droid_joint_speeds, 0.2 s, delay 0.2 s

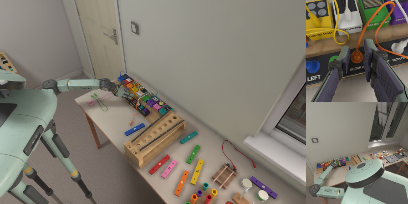R joints -24 88 90 109 117 53 -37, 725 -386 81, 38 -58 -72, -84 -55 0, 22. Torso joints 573. Base. Camera -392 -653 1108, 71 5 -70, 7 -100 -1

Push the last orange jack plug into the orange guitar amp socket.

[0.48, 0.55, -0.34, -0.05, -0.68, 1.06, -0.90, 0.81, 0.000, 0.000, 0.000, 0.00]
